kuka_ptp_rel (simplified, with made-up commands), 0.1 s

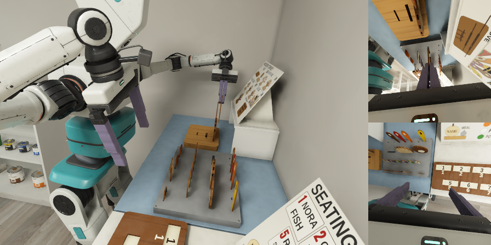R joints 135 83 -93 125 -57 102 -129, 314 -294 280, 17 26 -95, 3 -97 -25, 128. L joints 102 68 -90 77 -48 91 -72, 486 322 229, 5 -66 -75, 100 7 0, 3. Torso joints 380. Base. Camera 529 -724 531, -19 90 -39, 97 24 7

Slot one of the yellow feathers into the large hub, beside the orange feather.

L: PTP_REL {A1 -0.43, A2 0.64, A3 0.59, A4 -3.78, A5 0.18, A6 2.87, A7 -3.10}
L: GRIP(0.3)
